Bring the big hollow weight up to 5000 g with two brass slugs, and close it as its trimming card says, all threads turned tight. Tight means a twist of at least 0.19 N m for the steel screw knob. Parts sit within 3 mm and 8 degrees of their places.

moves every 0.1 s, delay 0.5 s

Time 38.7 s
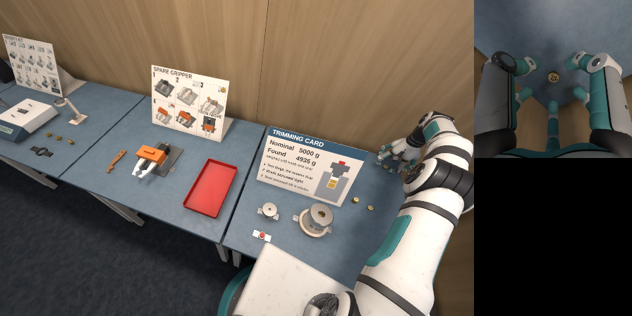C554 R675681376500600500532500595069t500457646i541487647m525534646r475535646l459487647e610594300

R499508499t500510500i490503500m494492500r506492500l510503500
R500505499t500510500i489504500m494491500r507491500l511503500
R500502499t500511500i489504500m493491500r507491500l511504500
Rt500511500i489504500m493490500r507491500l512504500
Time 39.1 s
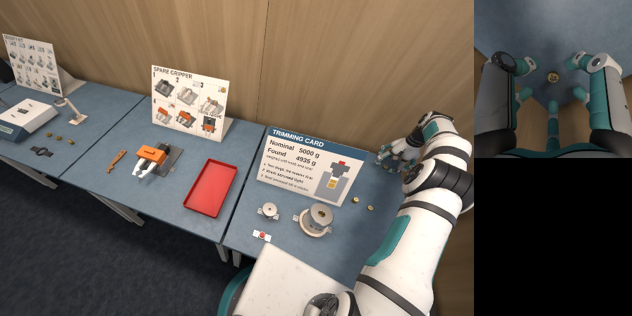C554 R675683376500600500532500595068t500458646i540487646m525534646r475535646l460487647e611595300

Rt500511500i489504500m493490500r507491500l512504500
Rt500511500i488504500m493490500r507490500l512504500
Rt500505500i494502500m497495500r506491500l506502500
Rt500505500i494502500m497495500r503495500l506502500
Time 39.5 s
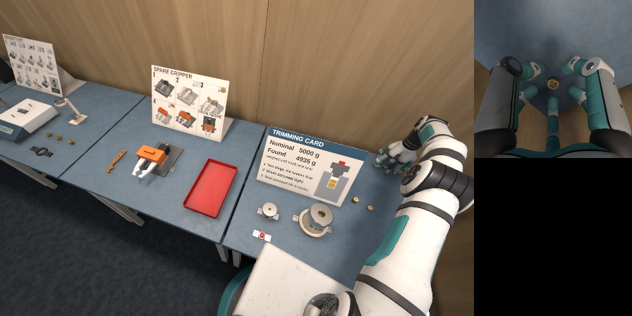C554 R675686376500600500532500595045t500470647i529490647m518525647r482526646l471490647e611597301

Rt500502499i497501499m498498499r501498499l503501499
Rt500506496i491503495m494493495r504494495l509503495
Rt500510494i485505491m491487491r508488491l515505491
R499499499t500513493i482506489m489485489r510485490l518506489
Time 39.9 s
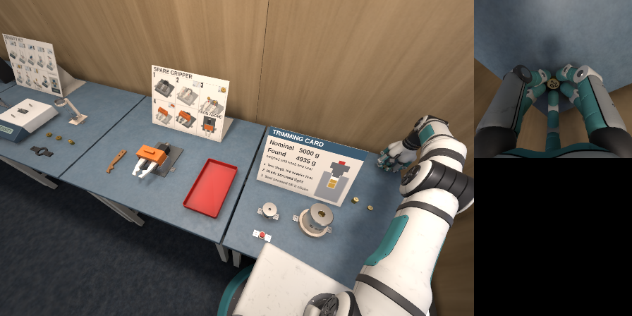C554 R675686376500600500532500595019t500484647i517495647m510514647r490515647l484495647e611597301

R499493499r510486490
R499484499t500511494
R499477498
R495471495503500497500m490485489
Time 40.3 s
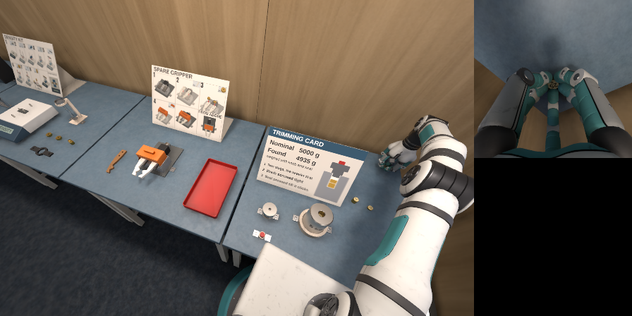C554 R675686376500600500532500595015t500485646i515495647m509513647r491513646l486495647e611597301

R491467492505500495500
R487462489507499494500
R484462488509499493500
R482461487510499491500
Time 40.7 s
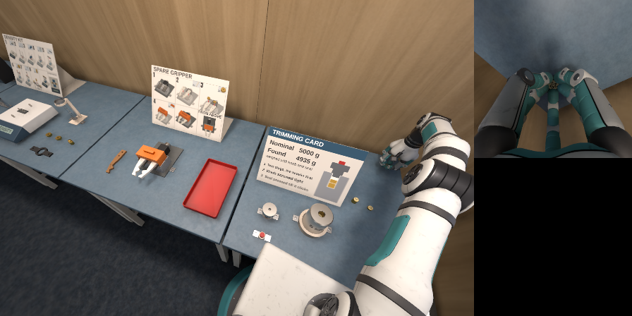C554 R674679376500600501532499595014t500486646i515496647m509513647r491512646l486495647e610593300

R478462484511499491500
R475464481512498491500
R472467477512498490500
R469470474512498490500
